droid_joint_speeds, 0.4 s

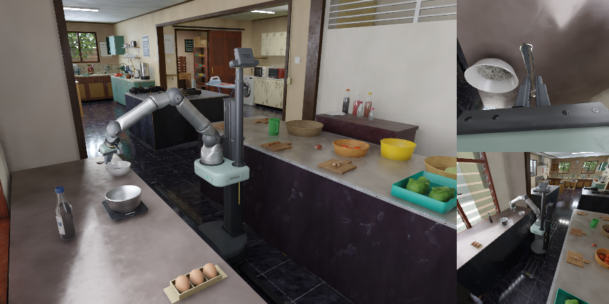R joints -9 36 -11 84 -25 53 -95, 661 -85 144, 17 -45 -88, 94 33 1, 7. Torso joints 435. Base. Camera 978 1564 712, -53 -78 -32, -82 57 0

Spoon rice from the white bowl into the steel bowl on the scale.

[0.33, -0.22, 0.10, 0.10, 0.44, 0.25, -0.24, 1.00, 0.001, 0.000, 0.000, 0.000]
